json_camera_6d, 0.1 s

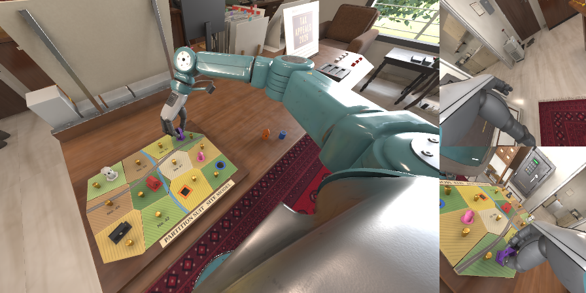R -148 -54 527, 0 64 77, -65 59 -49, 11, tips 15 33 124, 24 59 126, 7 59 125. L -390 433 -179, 0 62 78, 98 16 -13, 96, tips 15 12 123, 21 -106 124, 4 -106 125. Base. Head -39 52. Camera 438, 0 -62 -78
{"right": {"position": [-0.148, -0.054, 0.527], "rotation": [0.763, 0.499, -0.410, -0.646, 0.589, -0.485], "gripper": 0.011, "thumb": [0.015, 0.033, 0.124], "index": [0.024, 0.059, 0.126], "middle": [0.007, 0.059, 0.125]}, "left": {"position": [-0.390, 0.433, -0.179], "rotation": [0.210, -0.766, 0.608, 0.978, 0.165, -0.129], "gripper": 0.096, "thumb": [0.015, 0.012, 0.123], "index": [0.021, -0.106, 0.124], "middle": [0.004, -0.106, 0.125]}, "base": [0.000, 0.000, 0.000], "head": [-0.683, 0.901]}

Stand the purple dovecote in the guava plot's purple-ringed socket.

{"right": {"position": [-0.148, -0.052, 0.530], "rotation": [0.763, 0.499, -0.410, -0.646, 0.589, -0.485], "gripper": 0.000, "thumb": [0.017, 0.049, 0.120], "index": [0.022, 0.050, 0.123], "middle": [0.006, 0.052, 0.122]}, "left": {"position": [-0.390, 0.433, -0.179], "rotation": [0.210, -0.766, 0.608, 0.978, 0.165, -0.129], "gripper": 0.096, "thumb": [0.015, 0.012, 0.123], "index": [0.021, -0.106, 0.124], "middle": [0.004, -0.106, 0.125]}, "base": [0.000, 0.000, 0.000], "head": [-0.683, 0.901]}
